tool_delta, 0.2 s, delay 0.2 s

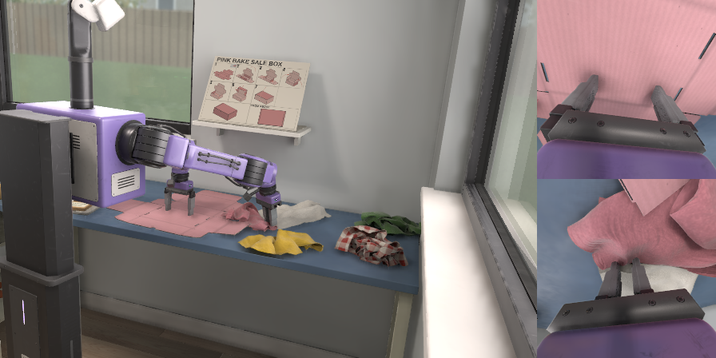R 52 612 1700, 17 98 13, -65 1 76, 23. L -312 614 1769, 0 100 0, -92 0 38, 94. Base. Camera 629, 2 25 97, 100 -7 0

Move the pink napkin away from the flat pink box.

R500501504500501500487 L500500507501500500500
